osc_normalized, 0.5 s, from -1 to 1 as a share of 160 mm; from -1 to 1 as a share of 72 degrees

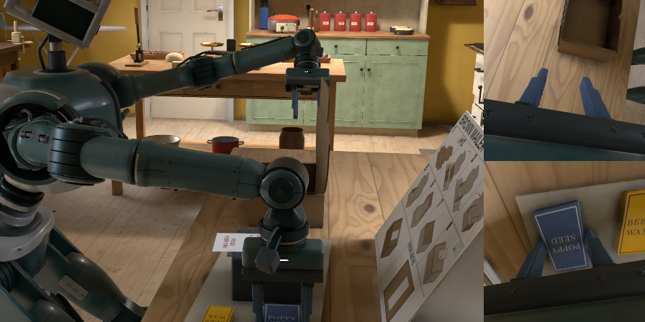R 507 -552 24, 1 1 -100, -100 4 -1, 55. L 585 222 169, 0 -63 -77, -100 0 0, 50. Base. Camera 478 -1391 500, -3 96 -27, 100 4 1

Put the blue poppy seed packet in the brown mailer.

[-0.006, 0.002, 0.448, 0.000, 0.000, 0.000, 0.19, 0.000, 0.000, 0.000, 0.000, 0.000, 0.000, 0.10, 0.000, 0.000, 0.000]
